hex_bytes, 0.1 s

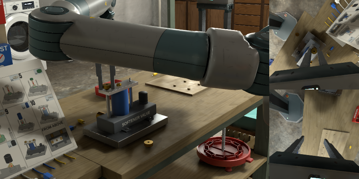R 288 298 1412, 0 100 0, -73 0 68, 90. L -101 360 1102, 0 100 0, -100 0 -5, 25. Base. Camera 538, -1 32 95, 100 4 0

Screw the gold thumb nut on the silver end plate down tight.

8008008008008008004B080180B801800800800B40800800800
